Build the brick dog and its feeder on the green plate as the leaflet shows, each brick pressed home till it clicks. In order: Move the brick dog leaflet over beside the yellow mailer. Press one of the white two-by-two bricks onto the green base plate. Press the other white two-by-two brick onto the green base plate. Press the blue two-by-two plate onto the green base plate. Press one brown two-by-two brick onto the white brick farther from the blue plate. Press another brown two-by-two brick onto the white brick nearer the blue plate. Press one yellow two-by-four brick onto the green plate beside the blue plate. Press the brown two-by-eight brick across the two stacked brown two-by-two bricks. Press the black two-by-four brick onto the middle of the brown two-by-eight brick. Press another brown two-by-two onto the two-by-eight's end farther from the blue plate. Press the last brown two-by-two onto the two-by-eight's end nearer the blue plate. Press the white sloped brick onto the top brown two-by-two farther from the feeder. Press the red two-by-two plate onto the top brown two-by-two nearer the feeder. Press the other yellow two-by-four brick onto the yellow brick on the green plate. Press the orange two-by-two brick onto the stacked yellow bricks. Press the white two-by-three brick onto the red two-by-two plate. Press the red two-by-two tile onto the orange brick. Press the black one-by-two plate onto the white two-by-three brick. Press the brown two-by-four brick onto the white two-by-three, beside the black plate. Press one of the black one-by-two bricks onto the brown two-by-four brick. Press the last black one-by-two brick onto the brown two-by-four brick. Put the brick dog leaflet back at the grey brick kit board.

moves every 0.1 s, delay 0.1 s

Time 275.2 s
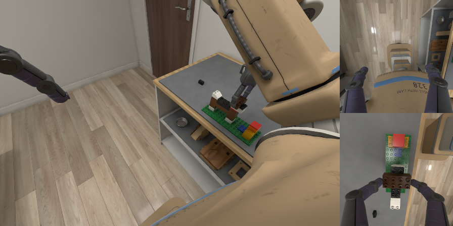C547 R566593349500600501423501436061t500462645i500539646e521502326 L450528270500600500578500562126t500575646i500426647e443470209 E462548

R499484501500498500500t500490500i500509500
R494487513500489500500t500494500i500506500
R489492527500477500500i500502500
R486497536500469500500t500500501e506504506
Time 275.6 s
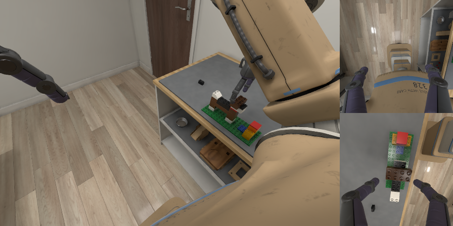C547 R565589353500600501431501428078t500453645i500547646e521500325 L450528270500600500578500562126t500575646i500426647e443470209 E462548

R483498542500465500500
R482499544501464501500
R483501543501463501500e518509515
R484507542501463501500e522511516
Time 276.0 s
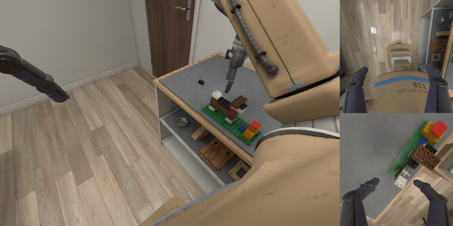C548 R558588371500600500475500403078t500452646i500547646e525502328 L450528270500600500578500562126t500575646i500426647e443470208 E462548

R484513541501463500500e523519520
R486524536501463500500
R489532527501464501500
R492536518501466501500
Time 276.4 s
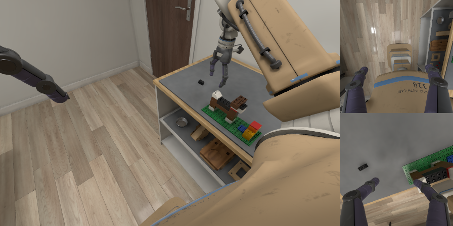C548 R551599389500600499537499407078t500453646i500547646e536514338 L450528270500600500578500562126t500575646i500426647e443470208 E462548

R496534509501471500500
R498525502501479500500
R499515499501487501500
R500507499
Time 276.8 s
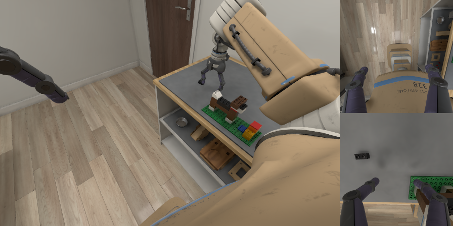C548 R549610392500600499565500424078t500453646i500547646e536524341 L450528269500600500578500562126t500575646i500426647e443470208 E462548

hold
hold
hold
hold
B506497500
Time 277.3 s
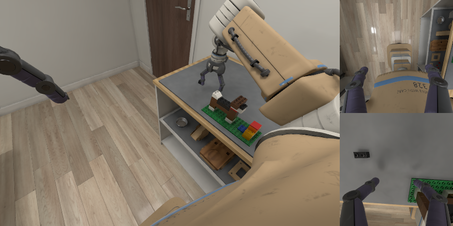C548 R550611392500600500566500425078t500453646i500547646e537525342 L450528269500600500578500562126t500575646i500426647e443470208 E462548

B515492500
B525488499
B532485499
B537482499
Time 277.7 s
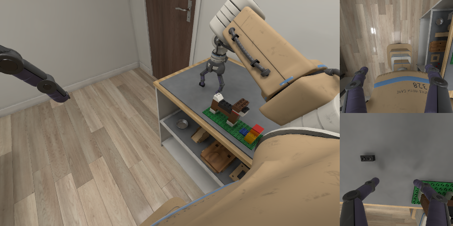C547 R549611393499600500566500424078t500453646i500547646e537525343 L450529270500600500578500562126t500575646i500426647e443470210 E462548

B537482499
B532484499
B524488499
B514493500
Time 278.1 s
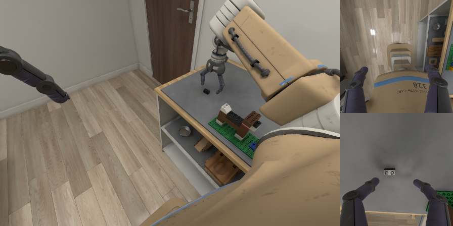C548 R550612392500600499566500425078t500453646i500547646e537525340 L450529269500600499578500562126t500575646i500426647e443470207 E462548

hold
hold
hold
hold
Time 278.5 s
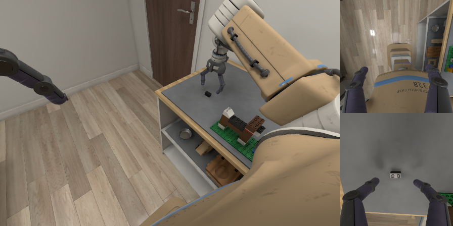C547 R550611392500600500566500424078t500453646i500547646e536525342 L450528269500600500578500562126t500575646i500426647e443470208 E462548

hold
hold
hold
hold
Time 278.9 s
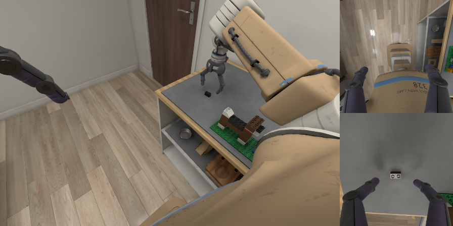C548 R550611392500600500566500424078t500453646i500547646e536525341 L450528269500600500578500562126t500575646i500426647e443470208 E462548

R499502499500498500500t500510500i500489501
R499508499500497500500t500511500i500487501
R500514499500497500500t500510500i500488500
R500517499501497500500t500503499i500495499
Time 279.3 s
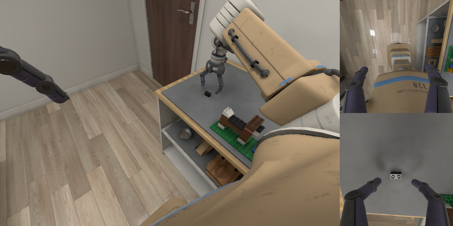C548 R549613393500600499567500426064t500460646i500540647e537526342 L450528269500600500578500562126t500575646i500426647e443470208 E462548

R500515498t500515497i500478495
R500509498t500504499i500494499
R499504498t500517497i500477494
Rt500496501i500508502
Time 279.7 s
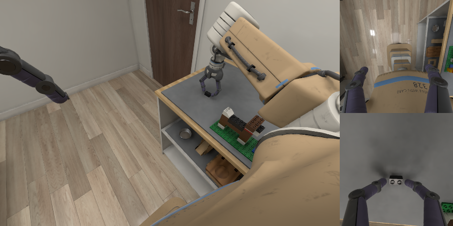C548 R549620393500600500569500428036t500471645i500524645e537531343 L450528269500600500578500562126t500575646i500426647e443470208 E462548

R500498498
Rt500492502i500513503
Rt500497501i500506501
Ri500502500
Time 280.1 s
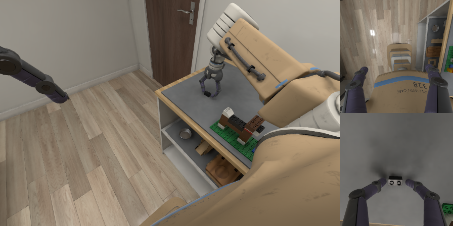C548 R549620393500600500569500428047t500468646i500531647e537531343 L450528269500600500578500562126t500575646i500426647e443470208 E462548

Rt500505500i500495500
hold
R499498498t500505500i500495500
Rt500505500i500495500
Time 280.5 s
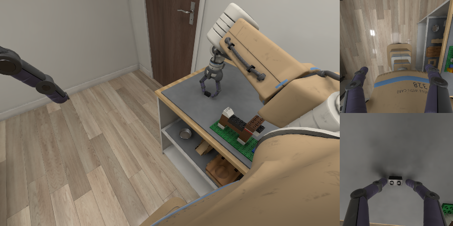C548 R549620393500600500569500428040t500471646i500528647e537531343 L450528269500600500578500562126t500575646i500426647e443470208 E462548

Rt500505500i500495500
Rt500505500i500495500
Rt500505500i500495500
Rt500505500i500495500
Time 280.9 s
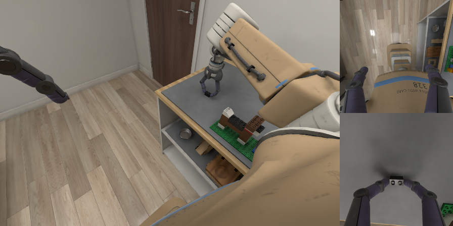C548 R549620393500600500569500428029t500477646i500523647e537531343 L450528269500600500578500562126t500575646i500426647e443470208 E462548

Rt500512496i500482494
Rt500525488i500465482
Rt500534481i500453470
Rt500532482
R500494498t500533482i500452469
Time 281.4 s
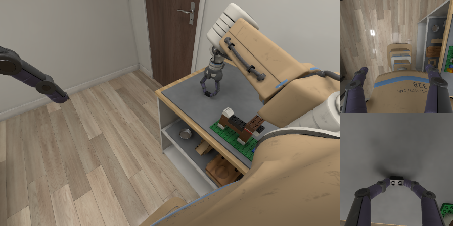C548 R549620393500600500569500428025t500480645i500522646e537531342 L450528269500600500578500562126t500575646i500426647e443470208 E462548

R500486498
R500475497t500532483
R500462496500501500500
R501452493500502499500e501466493
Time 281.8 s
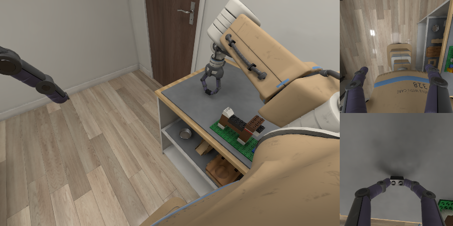C548 R549613393500600500569501428024t500481645i500522646e536525341 L450528269500600500578500562126t500575646i500426647e443470208 E462548

R503447489499503499500e501459488
R504447482499503500500e499458484
R506450474500503500500e494459480
R508459468500502500500e489464477
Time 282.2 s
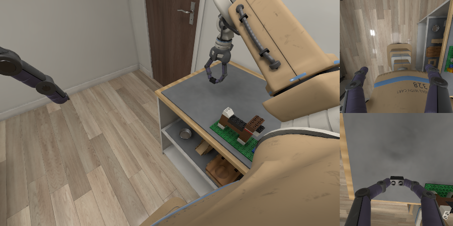C548 R551592388500600501566501425024t500481645i500522646e534506334 L450529269500600500578500562126t500575646i500426647e443470208 E462548

R509470462499502500500
R508483466499502499500
R506493475
R504498484
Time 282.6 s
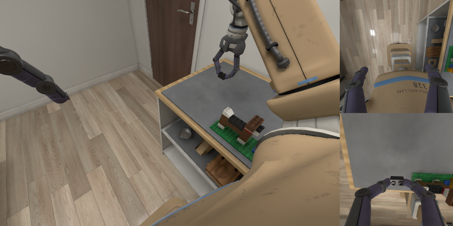C547 R554581374500600501564501423024t500481645i500522646e527498326 L450528270500600500578500562126t500575646i500426647e443470209 E462548

hold
hold
R500498498499501500500
hold
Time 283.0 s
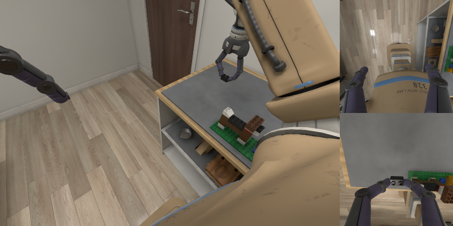C548 R555581372500600500564500423024t500481645i500522646e526498326 L450528270500600500578500562126t500575646i500426647e443470208 E462548

R500498498500500500500
B497501500
B487503500
B473506500
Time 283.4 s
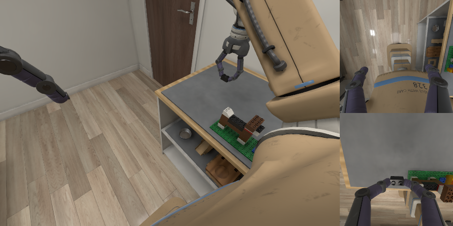C548 R555581371500600499563499422024t500481645i500522646e527498325 L450529270500600500578500562126t500575646i500426647e443470208 E462548

B461509501
R501497495 B450512501
B444513500
B440514500
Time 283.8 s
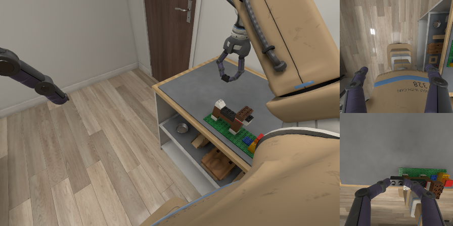C548 R555580371500600500563500422024t500481645i500522646e526497325 L450528269500600500578500562126t500575646i500426647e443469207 E462548

B442513501
B447512501
B457510500
B467508500
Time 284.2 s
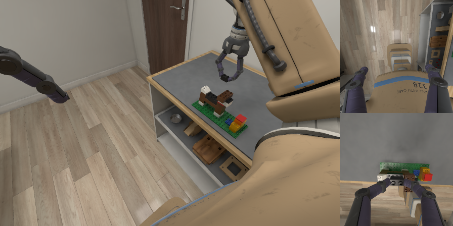C547 R555581372500600500563500422024t500481645i500522646e526498327 L450528270500600500578500562126t500575646i500426647e443470209 E462548

B481504500
hold
hold
hold
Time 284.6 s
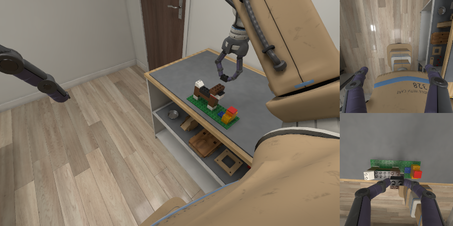C547 R555581372500600500563500422024t500481645i500522646e526498327 L449529270500600500578500562126t500575646i500426647e443470210 E462548

hold
hold
hold
hold
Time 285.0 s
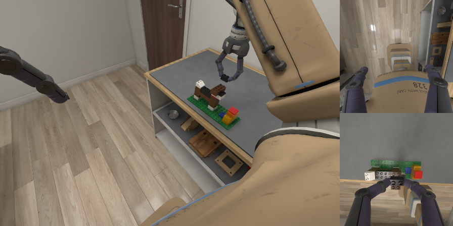C547 R555581372500600500563500422024t500481645i500522646e526498326 L450528269500600500578500562126t500575646i500426647e443470208 E462548

hold
R500504500499500500500
R499510500498500501500
R500512500
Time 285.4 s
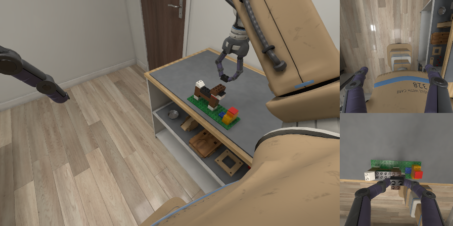C548 R555582372500600499563499422024t500481645i500522646e527498326 L450528270500600500578500562126t500575646i500426647e443470208 E462548

R500511499
R499507498
R499504498
R500501498
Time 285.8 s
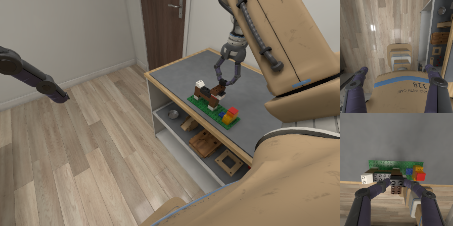C548 R555587372499600497563498422024t500481645i500522646e527501329 L450528270500600500578500562126t500575646i500426647e443470208 E462548

R500501499
R500500499
L500499498
hold
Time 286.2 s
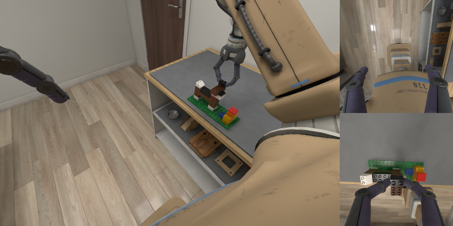C547 R555588372499600498563499422024t500481645i500522646e527502329 L450528270500600500578500562126t500575646i500426647e443470208 E462548

hold
R500501498
R500503498
R500504498
R500504498
R500503498
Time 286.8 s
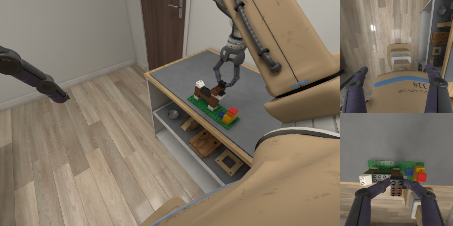C547 R555589372499600498563499422024t500481645i500522646e527503330 L450528270500600500578500562126t500575646i500426647e443470209 E462548

hold
R500501499
R500500499
R500499498
hold
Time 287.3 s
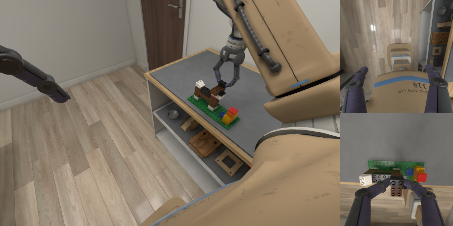C547 R555589372499600498563499422024t500481645i500522646e527503330 L450528270500600500578500562126t500575646i500426647e443470209 E462548

hold
Rt500524489i500461479
Rt500509497i500485495
Rt500499500i500501500
Rt500497500i500503500
Rt500496500i500504500
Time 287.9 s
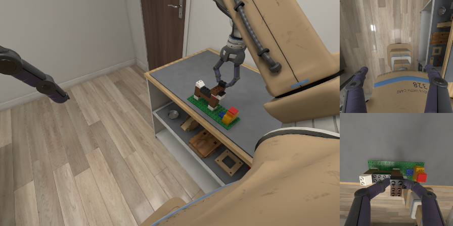C547 R555589372499600498563499422029t500478645i500524647e526502329 L450528270500600500578500562126t500575646i500426647e443470208 E462548

Rt500489500i500509500
hold
Rt500493500i500505500
Rt500498500
